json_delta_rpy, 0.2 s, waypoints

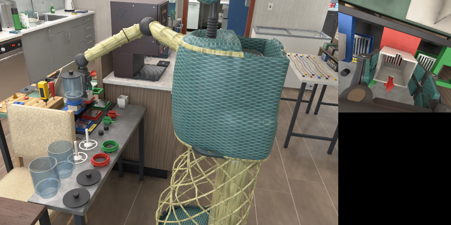R 820 -496 180, -2 0 -100, -10 -99 1, 67. Base. Camera 126 1157 952, 6 -88 -46, -99 -10 4

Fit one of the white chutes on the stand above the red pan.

{"arm": {"position": {"x": -0.6, "y": -0.3, "z": -0.7}, "grip": 0.72}}
